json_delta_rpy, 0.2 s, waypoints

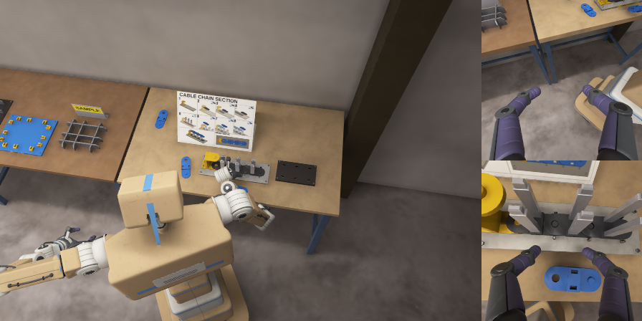R 386 -371 67, 41 -28 -87, -50 -86 4, 68, tips 0 -42 146, 0 42 147. L 280 363 190, 48 -49 -72, -71 -70 0, 68, tips 0 43 146, 0 -42 147. Base. Camera -540 -95 1895, 47 -17 -87, -36 -93 -1

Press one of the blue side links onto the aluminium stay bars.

{"right": {"position": {"x": 24.6, "y": 49.1, "z": 0.8}, "rotation": {"roll": 2.5, "pitch": 3.2, "yaw": 2.6}, "thumb": {"thumb_x": 0.0, "thumb_y": 0.0, "thumb_z": -0.6}, "index": {"index_x": 0.0, "index_y": 0.3, "index_z": 0.0}}, "left": {"position": {"x": -0.2, "y": 0.4, "z": -0.3}, "rotation": {"roll": -0.1, "pitch": 0.0, "yaw": 0.0}, "grip": 0.55, "thumb": {"thumb_x": 0.0, "thumb_y": 0.7, "thumb_z": -0.3}, "index": {"index_x": 0.0, "index_y": -0.3, "index_z": 0.0}}}
